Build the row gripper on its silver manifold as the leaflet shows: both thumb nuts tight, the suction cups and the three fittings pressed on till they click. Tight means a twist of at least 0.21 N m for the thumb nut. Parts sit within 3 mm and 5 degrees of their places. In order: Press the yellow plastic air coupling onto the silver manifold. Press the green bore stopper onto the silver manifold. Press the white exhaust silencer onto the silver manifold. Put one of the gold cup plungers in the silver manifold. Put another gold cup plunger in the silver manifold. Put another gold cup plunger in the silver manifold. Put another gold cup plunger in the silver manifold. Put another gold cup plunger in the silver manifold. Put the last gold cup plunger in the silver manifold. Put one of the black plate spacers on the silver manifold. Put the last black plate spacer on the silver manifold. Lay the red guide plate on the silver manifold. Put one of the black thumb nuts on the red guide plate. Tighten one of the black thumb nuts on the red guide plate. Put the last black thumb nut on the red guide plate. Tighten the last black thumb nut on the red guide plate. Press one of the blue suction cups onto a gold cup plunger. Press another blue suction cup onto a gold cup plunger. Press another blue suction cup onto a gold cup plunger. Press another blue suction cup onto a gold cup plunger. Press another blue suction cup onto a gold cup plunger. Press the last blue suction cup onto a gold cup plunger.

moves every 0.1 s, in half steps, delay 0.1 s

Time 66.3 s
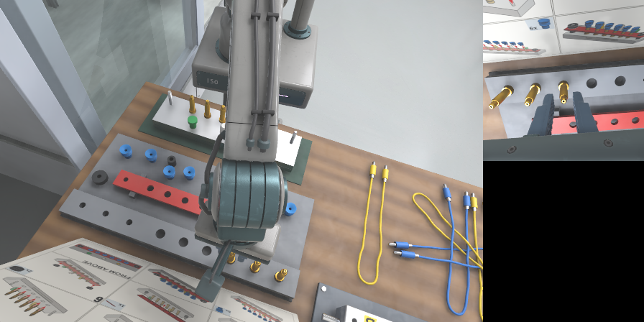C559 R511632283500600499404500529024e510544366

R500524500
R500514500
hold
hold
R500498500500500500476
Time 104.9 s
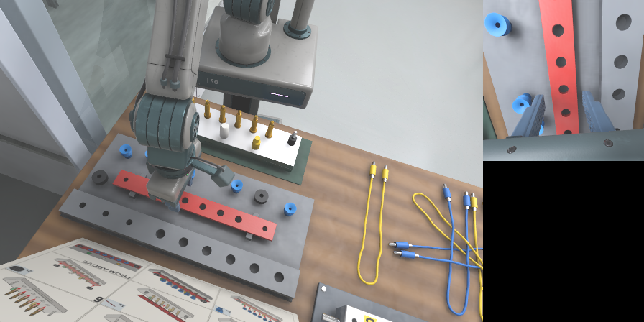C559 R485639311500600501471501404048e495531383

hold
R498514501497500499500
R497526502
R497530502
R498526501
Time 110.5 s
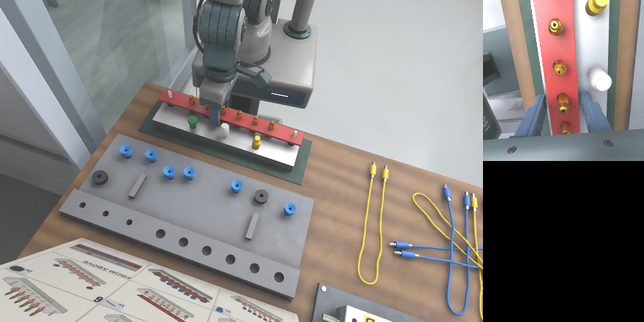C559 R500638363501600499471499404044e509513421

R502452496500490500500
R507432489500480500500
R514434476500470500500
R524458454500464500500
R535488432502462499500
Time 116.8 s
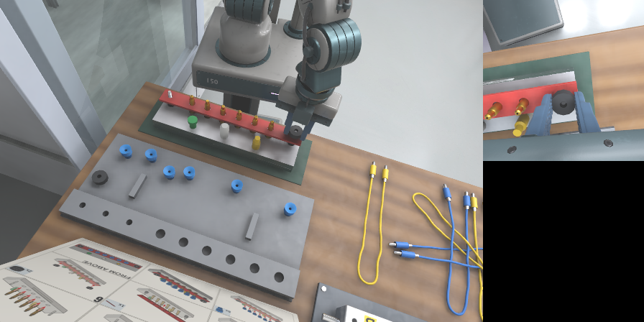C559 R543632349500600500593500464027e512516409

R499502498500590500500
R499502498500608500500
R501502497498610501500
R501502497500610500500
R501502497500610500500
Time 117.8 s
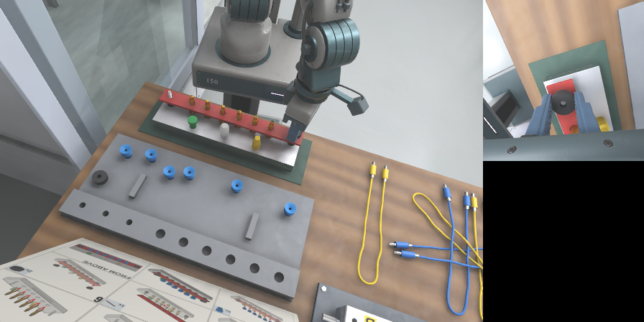C559 R543632350500600500443500418027e517516411

R501502497500610500500
R501502497500610500500
R501502497500610500500
R501502497502610499500
R501502497502612499500
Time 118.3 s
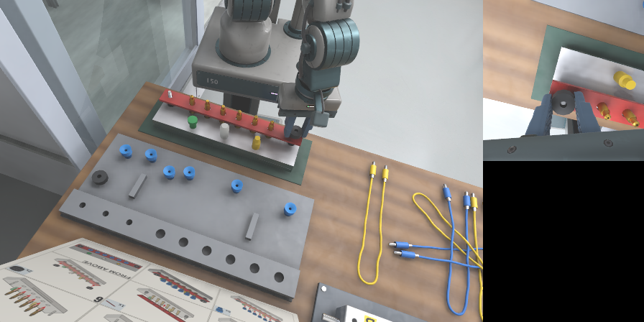C559 R543632350501600499400501503027e519515412

R501502497500612500500
R501502497500610500500
R501502497502610499500
R501502497502610499500
R501502497503610501500
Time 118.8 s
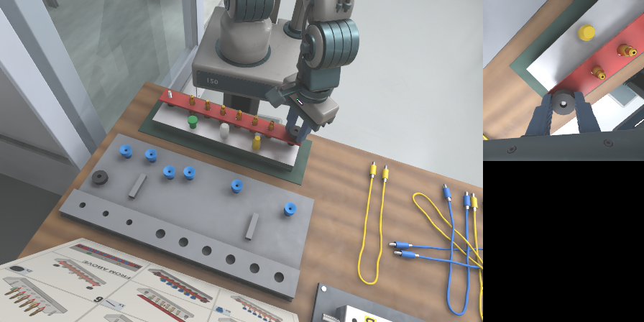C559 R543632350501600499449501586027e521515412

R499502498503610501500
R499502498502612499500
R499502498502612499500
R499502498502610499500
R499502498502602499500
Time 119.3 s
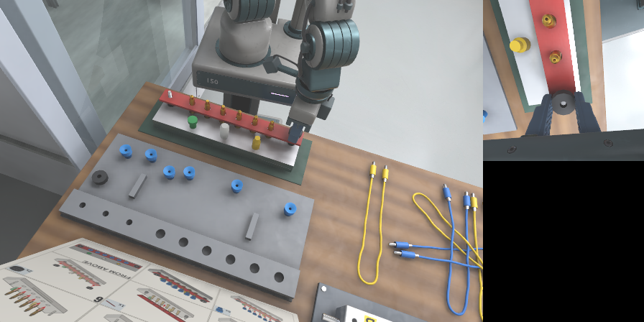C559 R543632349500600499545500589027e523515413

R499502498502572499500
R499502498502536499510
R499502498502514499500
hold
hold
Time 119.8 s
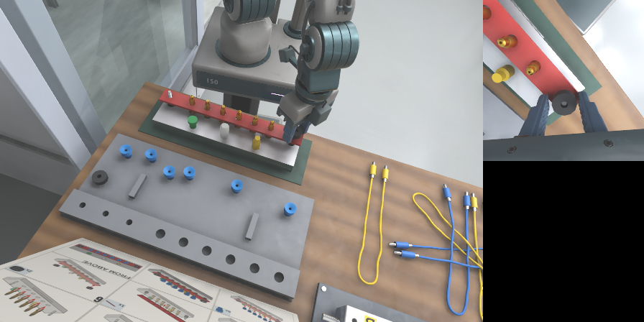C559 R543633349500600500579500561037e524516413

hold
hold
R500500500500452500500
R500500500500406500500
R500500500499388498500
R500500500499386498500
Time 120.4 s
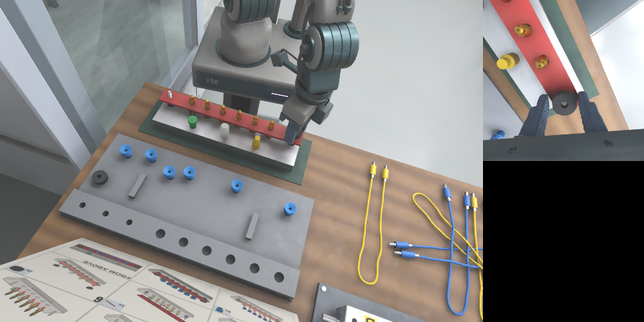C559 R543633349500600500555500584037e523516412

R500500500498386501500
R500500500498386501500
R500500500500386500500
R500500500500386500500
R500500500500386500500
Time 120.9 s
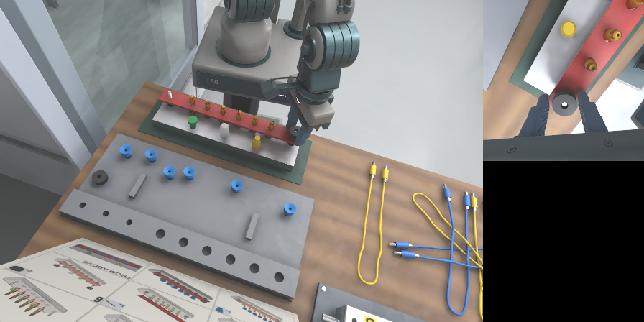C559 R543633349500600500455500589037e521516412

R500500500500386500500
R500500500500386500500
R500500500500386500500
R500500500500386500500
R498500501500386500500
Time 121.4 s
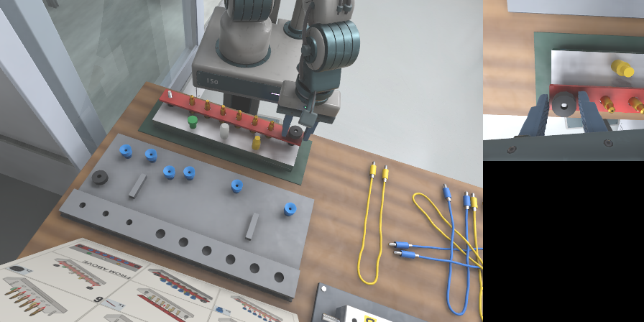C559 R543633349500600500400500506037e519516411

R500500500500386500500
R500500500500386500500
R500500500500386500500
R500500500500386500500
R500500500500386500500
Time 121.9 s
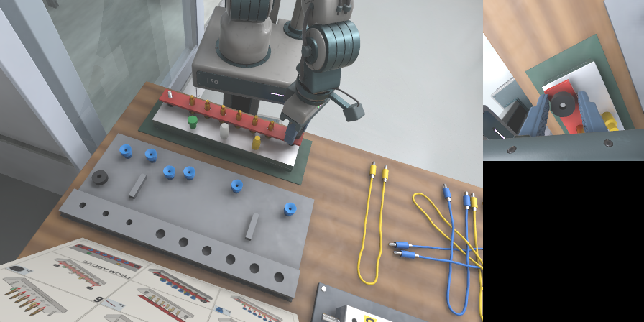C559 R543633349500600500445500417037e517516410

R500500500500386500500
R498500501500386500500
R498500501500386500500
R500500500500386500500
R500500500499386498500
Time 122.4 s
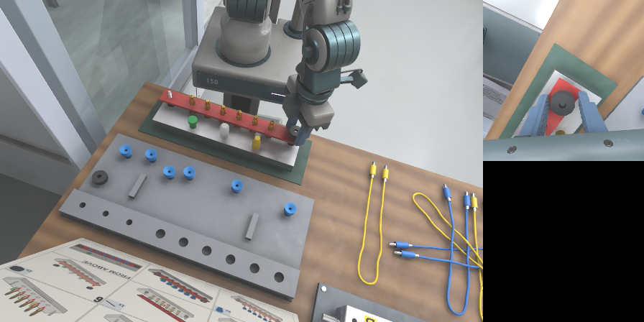C559 R543633349500600500545500411037e514516409

R500500500499386498500
R498500501500394500500
R500500500500428500500
R500500500500464500500
hold
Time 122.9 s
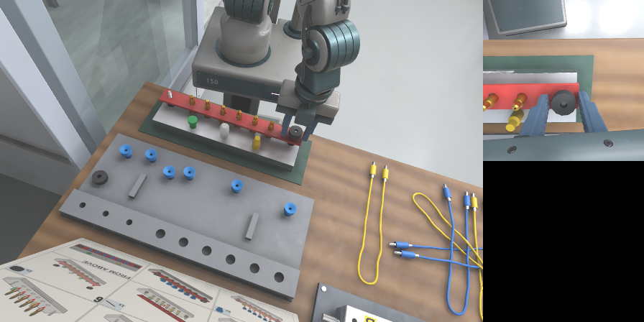C559 R543633349501600500598499482037e511516408

R500500500
hold
R500500500500500500478
hold
hold
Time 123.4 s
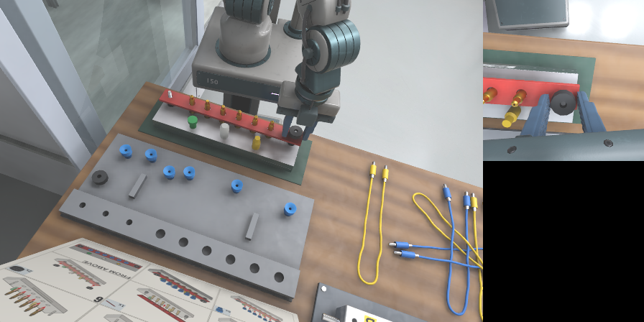C559 R543633349500600500599500487028e511516408

hold
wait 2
R500500500500546500500
R500500500500594500500
R500500500500612500500
R500500500500614500500
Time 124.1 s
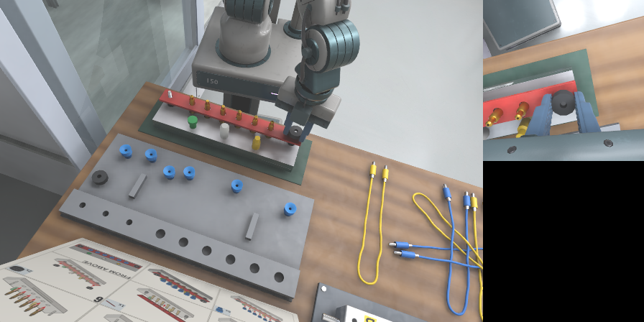C559 R543633349501600500585499447027e512516409

R502500499500614500500
R502500499502614499500
R502500499502614499500
R502500499502614499500
R501500497502614499500
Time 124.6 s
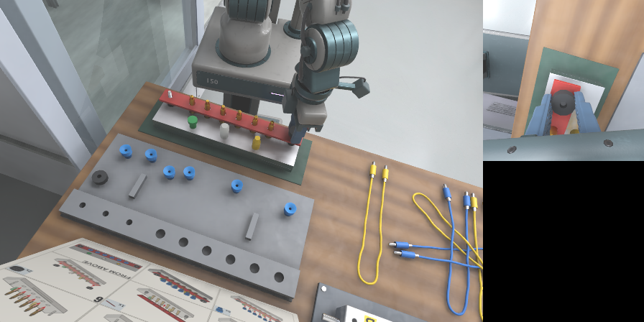C559 R543633349501600499497499400027e515516410

R501500497502614499500
R502500496502614499500
R502500496502614499500
R502500496502614499500
R502500496500614500500
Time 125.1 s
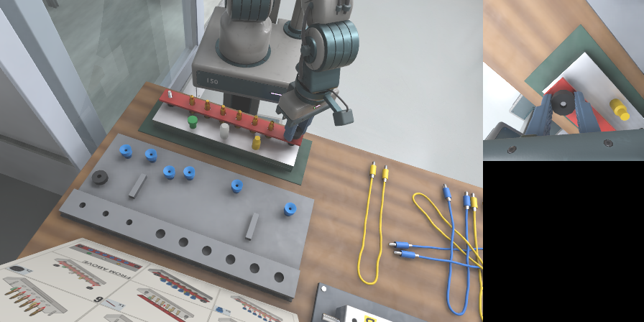C559 R543633350500600500412500453027e518516411

R500500496500614500500
R500500496500614500500
R500500496500614500500
R500500496500614500500
R500500496500614500500
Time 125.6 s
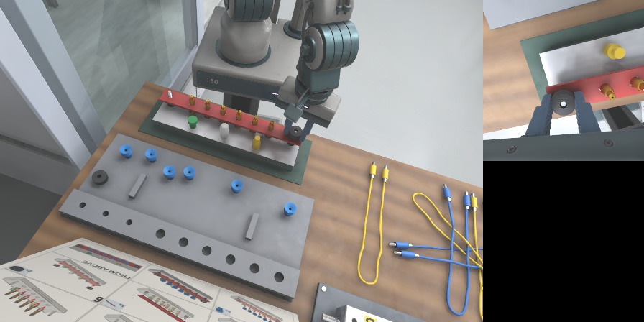C559 R543633350501600500415501552027e520516411

R500500496500614500500
R498500497500614500500
R498500497502614499500
R498500497502616499500
R498500497502616499500
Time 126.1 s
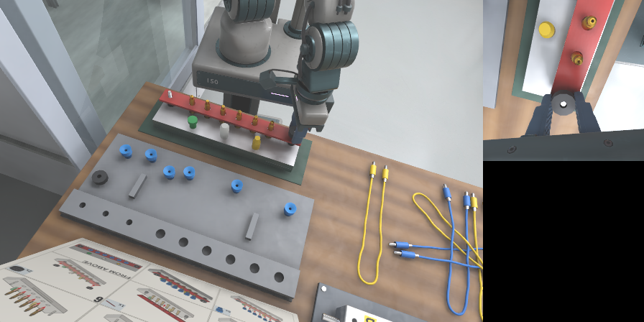C559 R543633349501600499503501600027e522516412

R499500498503614501500
R499500498502606499500
R499500498502574499500
R499498498502536499510
R499498498502512499500
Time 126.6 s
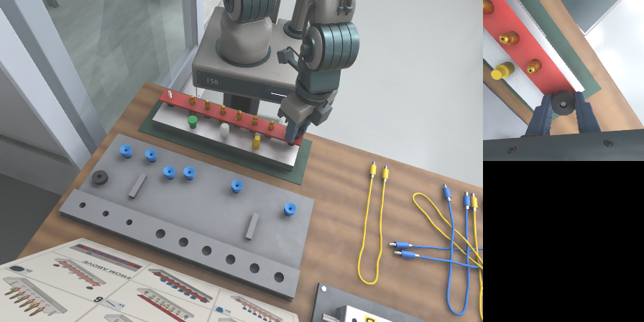C559 R543633349500600500577500564027e524516412

hold
R500500500500500500500
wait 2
R498500501500454500500
R500500500499406498500
R500500500499386498500
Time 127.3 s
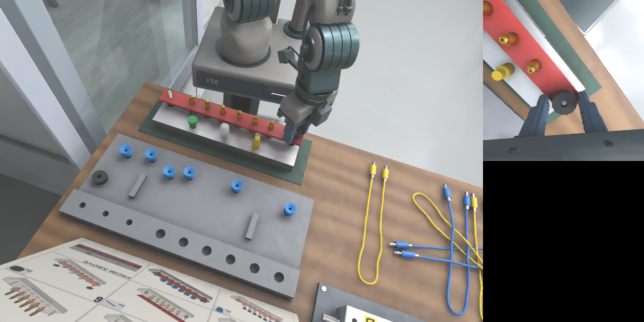C559 R543633349500600500571500571037e524516412

R500500500500386500500
R500500500500386500500
R500500500500386500500
R498500501499386498500
R500500500499386498500
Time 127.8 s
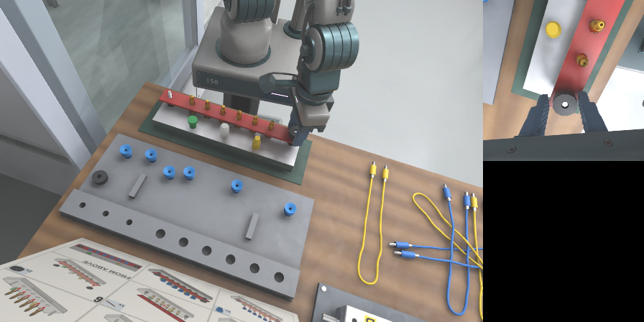C559 R543633349500600500475500597037e522516412

R500500500500386500500
R500500500498386501500
R500500500500386500500
R498500501500386500500
R500500500500386500500
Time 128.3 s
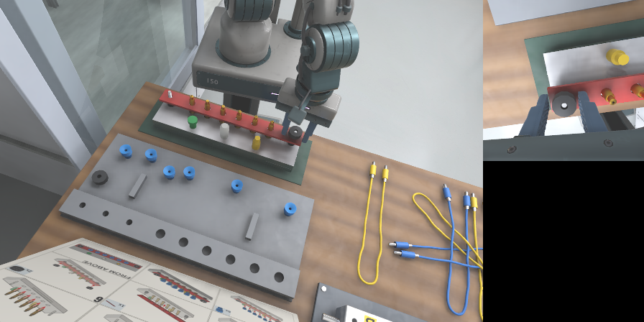C559 R543633349500600500404500526037e520516411

R500500500500386500500
R500500500500386500500
R500500500499386498500
R500500500499386498500
R500500500500386500500
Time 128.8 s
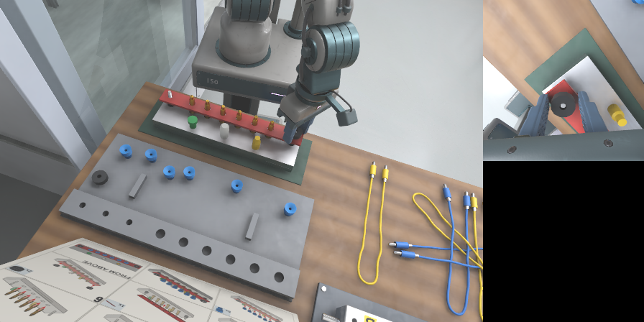C559 R543633349501600500429500430037e518516410

R500500500500386500500
R500500500500386500500
R498500501500386500500
R500500500499386498500
R500500500499388498500
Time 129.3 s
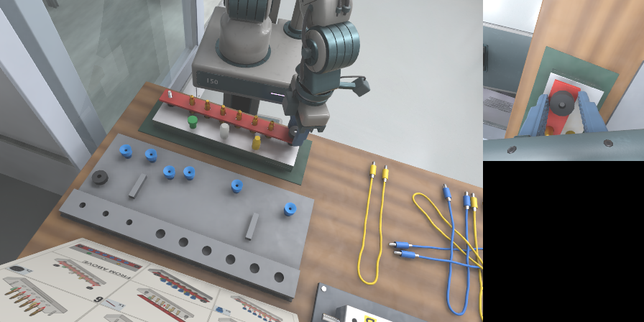C559 R543633349500600500525500403037e515516409

R498500501498386501500
R500500500498386501500
R500500500500394500500
R500500500500428500500
R500500500500464500500
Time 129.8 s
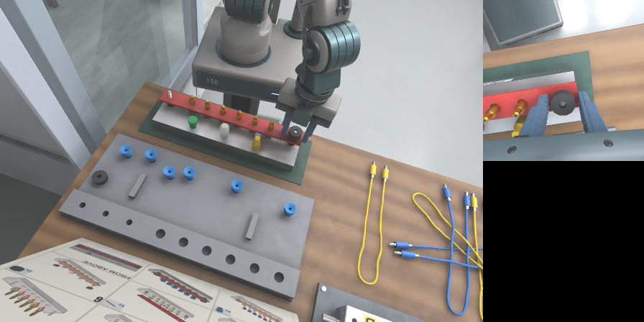C559 R543633349500600500596500471037e512516408

hold
hold
R498500501500500500500
R500500500500500500478
hold
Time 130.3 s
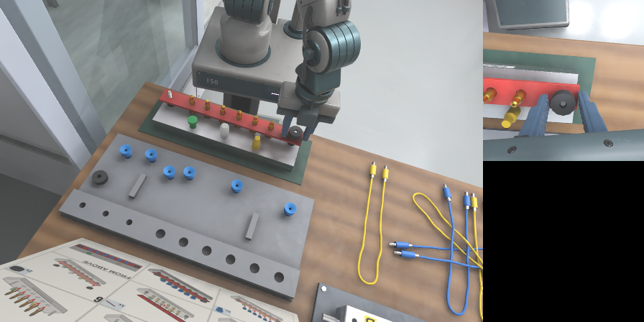C559 R543633349500600500599500487037e511516408

hold
hold
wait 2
R500500500499546498500
R500500500500592500500
R500500500500612500500
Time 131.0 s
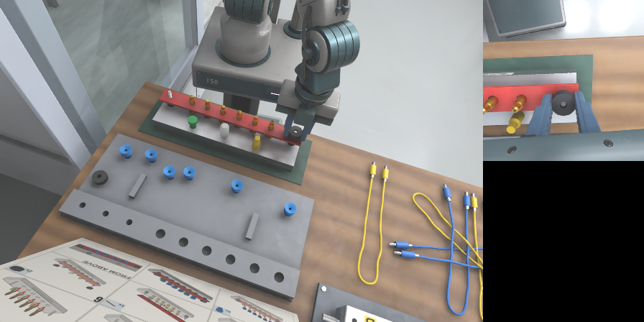C559 R543633349500600500594500466027e512516408

R500500500500614500500
R502500499500614500500
R502500499500614500500
R502500499500614500500
R502500499500614500500
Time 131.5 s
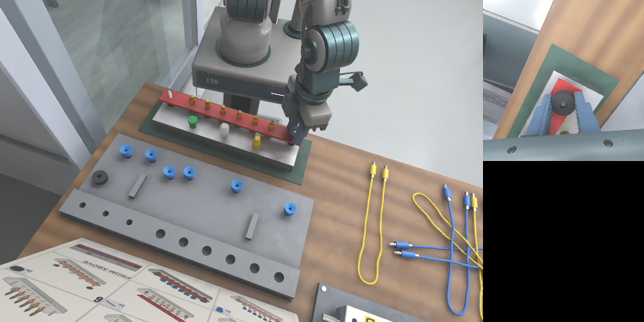C559 R543633349500600500518500402027e515516409

R501500497502614499500
R501500497500614500500
R501500497500614500500
R501500497502614499500
R501500497500614500500
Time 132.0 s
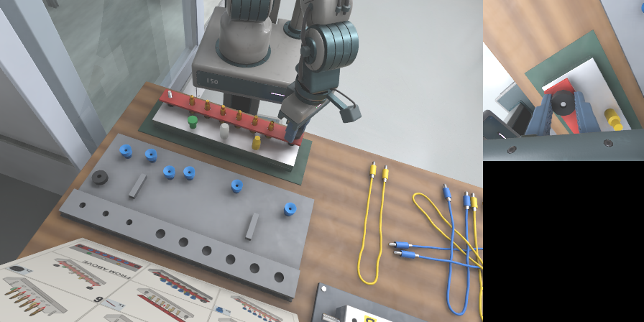C559 R543633350500600500424500435027e518516410

R501500497500614500500
R500500496500614500500
R500500496500614500500
R500500496500614500500
R500500496500614500500
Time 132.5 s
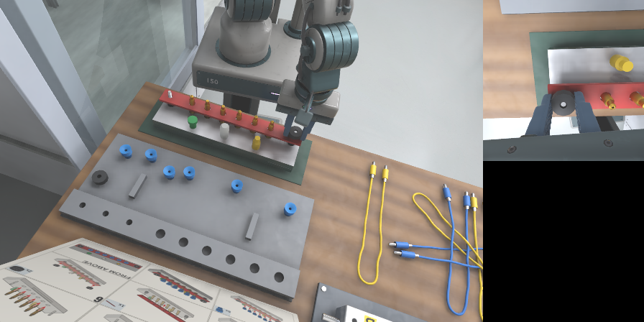C559 R543633350500600500406500533027e520516411

R500500496500616500500
R500500496500616500500
R498500497502614499500
R498500497502614499500
R498500497502614499500
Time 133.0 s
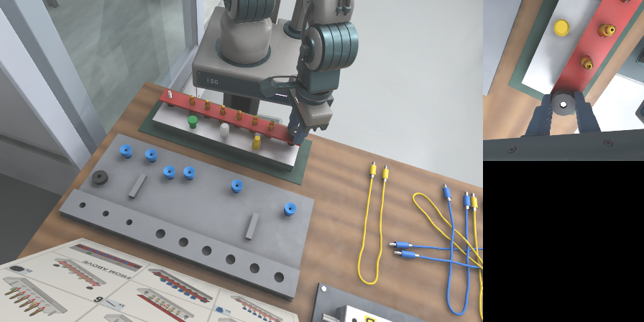C559 R543634349501600499482501598027e522516412

R499500498503614501500
R499500498503614501500
R499500498502608499500
R499500498502574499500
R499500498502536499510
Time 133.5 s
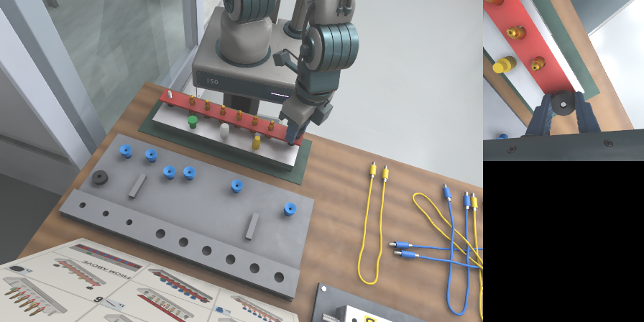C559 R543634349500600500573500569027e524516412

hold
hold
R500500500500500500500
hold
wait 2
R498498501500454500500
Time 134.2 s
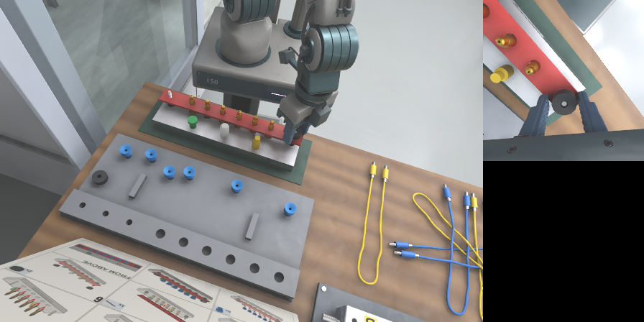C559 R543634349500600500579500562037e525516412

R500498500500406500500
R500500500499386498500
R500500500499386498500
R498500501500386500500
R500500500500386500500
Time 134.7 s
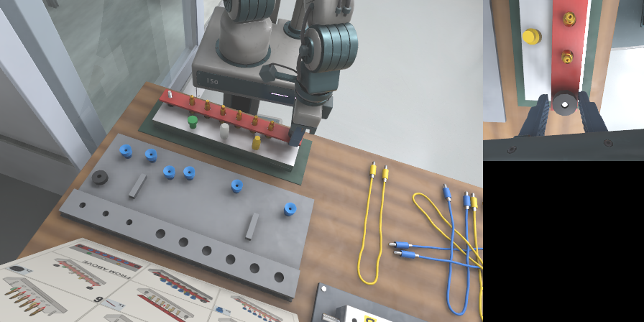C559 R543633349501600500505500600037e523516412

R500500500500386500500
R500500500499386498500
R500500500499386498500
R500500500500386500500
R500500500498386501500
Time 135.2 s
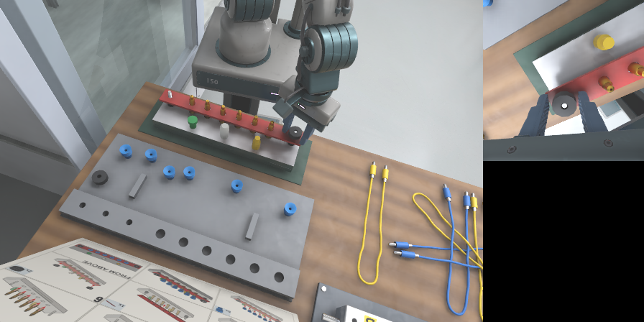C559 R543633349501600500416501555037e521516411

R500500500500386500500
R498500501500386500500
R500500500500386500500
R500500500500386500500
R500500500500386500500
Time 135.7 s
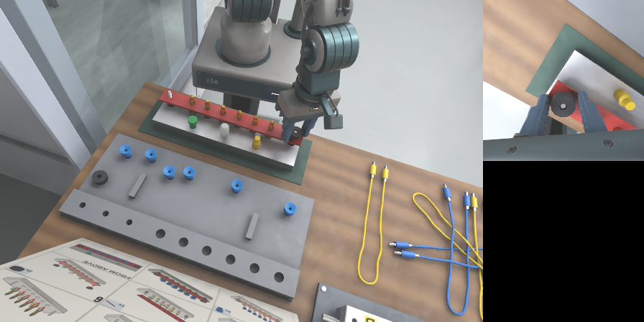C559 R543633349500600500411500455037e519516410

R500500500499386498500
R500500500499386498500
R498500501500386500500
R500500500500386500500
R500500500500386500500
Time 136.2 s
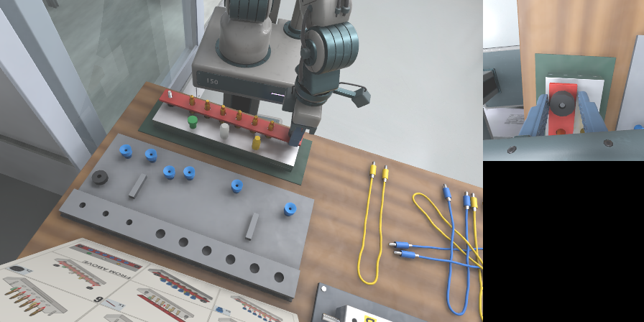C559 R543633349500600500495500400037e516516409

R500500500500386500500
R500500500499388498500
R500500500499386498500
R498500501500386500500
R500500500500394500500
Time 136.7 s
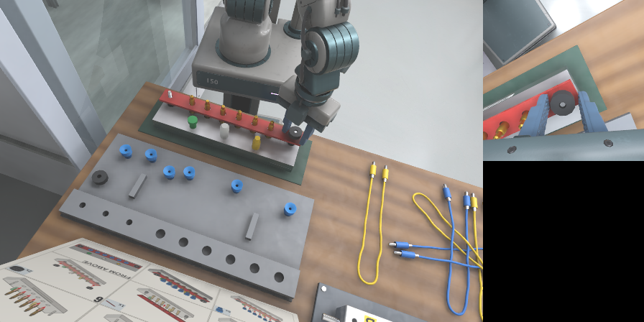C559 R543634349501600500584500445037e513516408

R500500500499428498500
R500500500499464498500
R498500501500488500500
hold
R500500500
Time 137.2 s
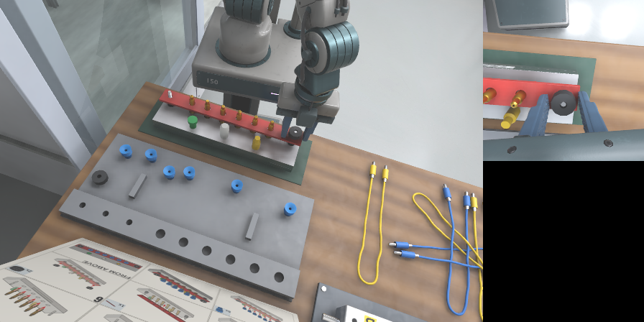C559 R543634349501600500599499488037e511517407

R500500500500500500478
hold
hold
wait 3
R500500500500544500500
R500500500500586500500
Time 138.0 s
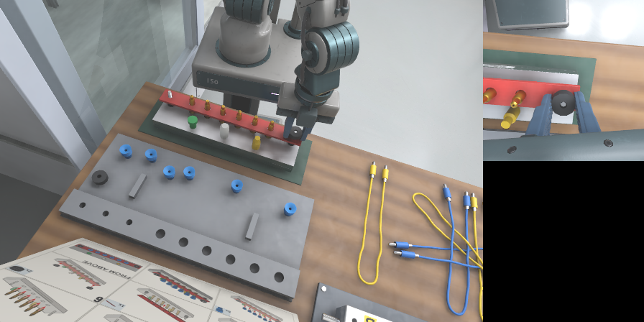C559 R543634349501600500599499485027e511517407

R500500500500604500500
R500500500500606500500
R500500500501606502500
R502500499501606502500
R502500499500606500500
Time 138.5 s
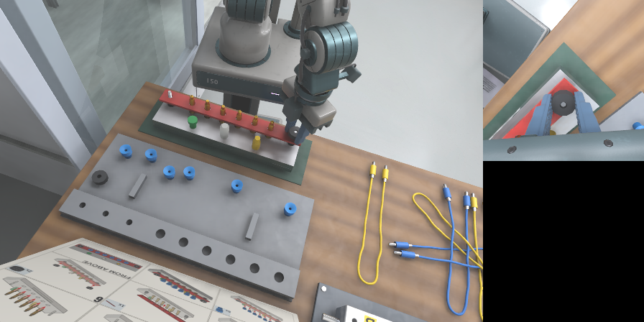C559 R543634349500600500545500411027e514516409

R502500499500606500500
R502500499500606500500
R501500497500606500500
R501500497500606500500
R502500496500606500500
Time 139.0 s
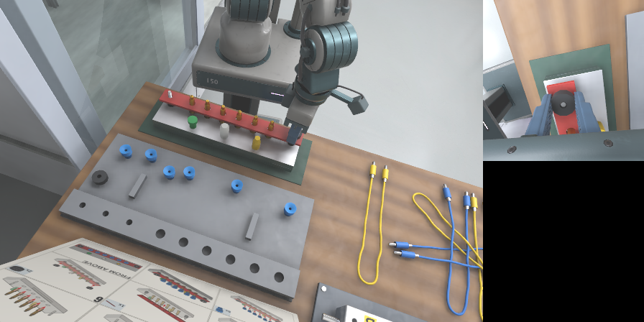C559 R543634350500600499451500413027e517516410

R502500496502606499500
R502500496502606499500
R501500495500606500500
R500500496500606500500
R500500496500606500500
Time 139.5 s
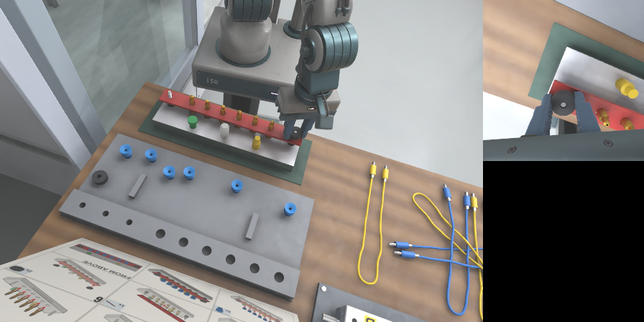C559 R543634350500600500400500491027e519516411

R500500496500606500500
R500500496500606500500
R500500496500606500500
R500500496501606502500
R498500497503606501500
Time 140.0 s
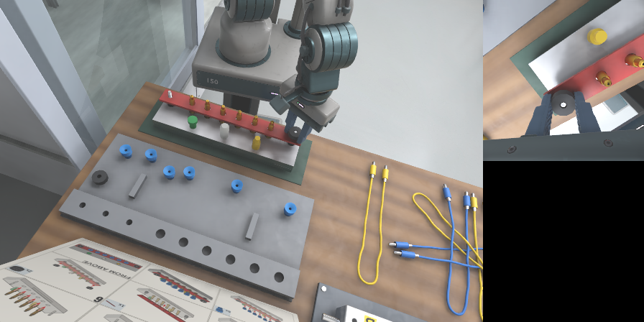C559 R543634350501600499436501577027e521516411

R498500497502606499500
R498500497502606499500
R498500497503606501500
R499500498503606501500
R499500498502606499500
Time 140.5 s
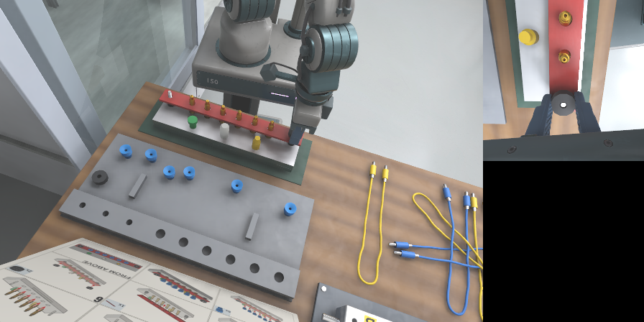C559 R543634349500600500528500596027e523516412

R499500498502600499500
R499500498502568499500
R499500498502534499510
R499500498502512499500
hold
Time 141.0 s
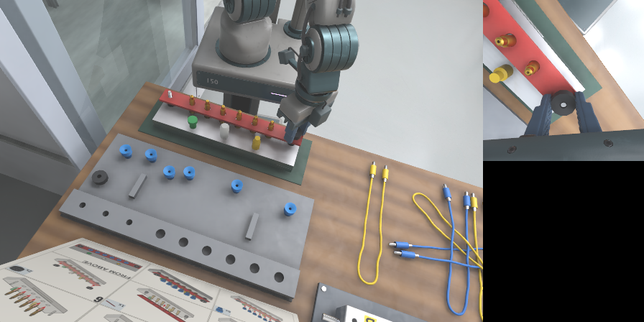C559 R543634349500600500579500562037e525516412

R498500501500500500500
hold
hold
hold
R500500500500456500500
R500500500500414500500
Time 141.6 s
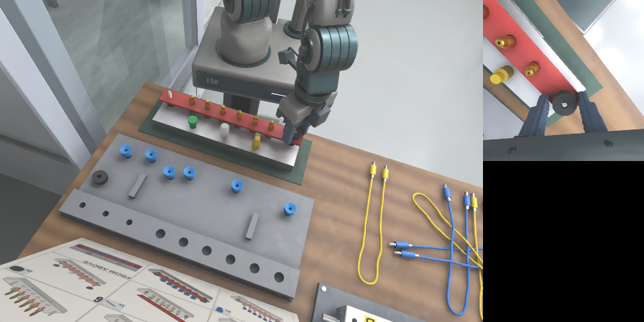C559 R543634349500600500579500561037e525516412

R500498500500396500500
R500498500499394498500
R500500500499394498500
R500500500500394500500
R501500502500394500500
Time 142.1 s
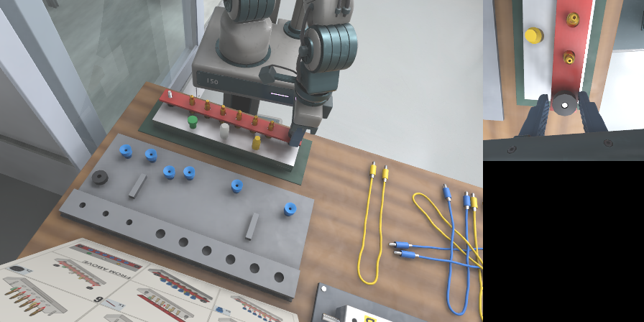C559 R543634349501600500502500600037e523516412

R500500500500394500500
R500500500500394500500
R500500500500394500500
R500500500499394498500
R498500501499396498500
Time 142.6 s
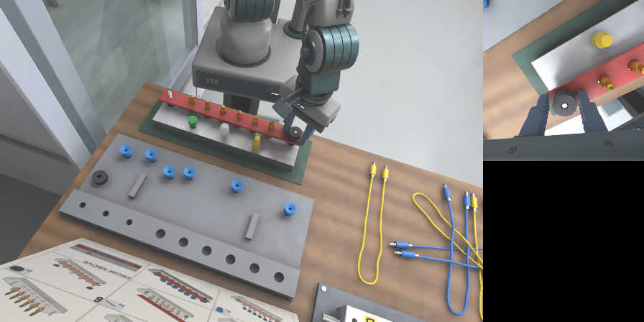C559 R543634349500600500419500558037e521516411

R500500500500396500500
R500500500500394500500
R500500500500394500500
R498500501498394501500
R500500500498394501500
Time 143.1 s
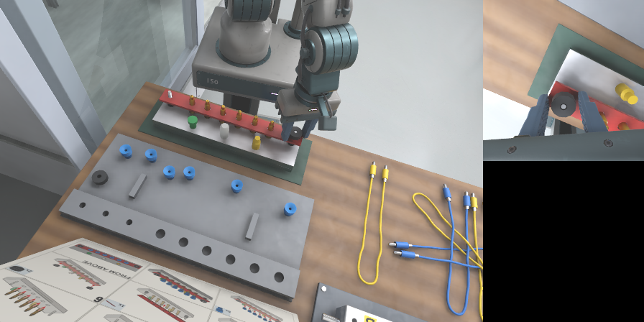C559 R543634349501600500406501466037e519516410

R500500500500394500500
R499500498500394500500
R500500500500396500500
R500500500500396500500
R500500500500394500500
